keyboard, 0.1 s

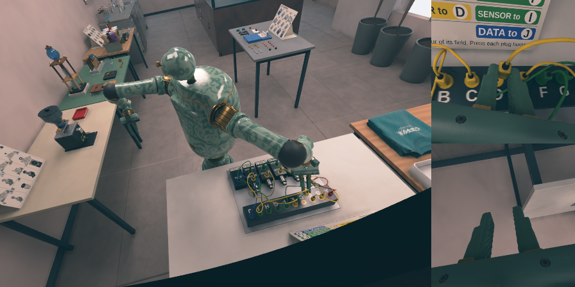R -663 835 936, 26 65 -71, 94 -1 34, 26. L 310 844 438, -1 66 -75, -100 0 2, 14. Base. Camera 985, -9 73 68, 99 13 0

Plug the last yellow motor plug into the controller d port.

L> f10 s2 x14
